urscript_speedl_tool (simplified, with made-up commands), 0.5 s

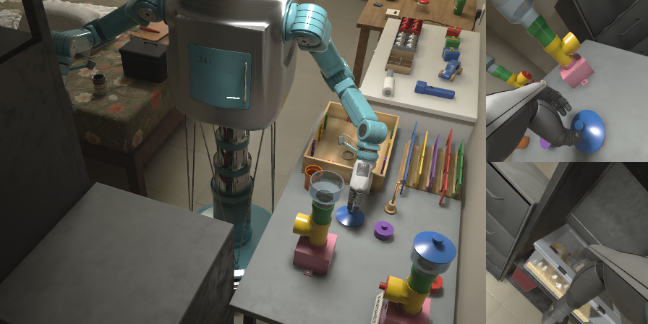R -536 840 1184, 0 100 0, -31 0 -95, 96, tips 15 -12 123, 21 106 124, 4 106 125. L 355 1036 1047, 0 100 0, 26 0 97, 42, tips 15 -18 125, 21 -75 125, 4 -75 126. Base. Camera 1112, 1 64 76, 100 -2 0

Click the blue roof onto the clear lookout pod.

right: speedl(in_tool([0.000, 0.000, 0.000, 0.00, 0.00, 0.00]), a=5)
right: rq_move(0)
right: set_thumb([0.000, 0.000, 0.000])
right: set_index([0.000, 0.000, 0.000])
right: set_middle([0.000, 0.000, 0.000])
left: speedl(in_tool([0.000, 0.000, 0.041, 0.00, -0.01, 0.03]), a=5)
left: rq_move(176)
left: set_thumb([0.000, -0.015, 0.000])
left: set_index([0.000, 0.010, 0.000])
left: set_middle([0.000, 0.012, 0.000])
set_base([0.000, 0.000, 0.000])
